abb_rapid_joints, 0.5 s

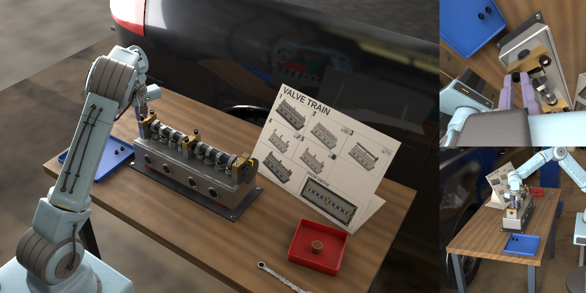R joints 1 38 37 88 -45 73 -48, 571 204 196, 1 0 -100, 93 -36 1, 12. Torso joints 493. Base. Camera -224 -666 1030, 63 44 -64, 57 -82 0
MoveAbsJ [1.2,37.6,36.8,88.3,-45.3,73.3,-47.6], vmax, fine, tool0;
g_MoveTo 11.9;
Set_torso [492.9];
Set_base [0.0,0.0,0.0];

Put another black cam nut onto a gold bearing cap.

MoveAbsJ [-8.1,35.5,22.2,87.0,-34.8,70.7,9.1], vmax, fine, tool0;
g_MoveTo 0.0;
Set_base [0.0,-0.1,0.0];
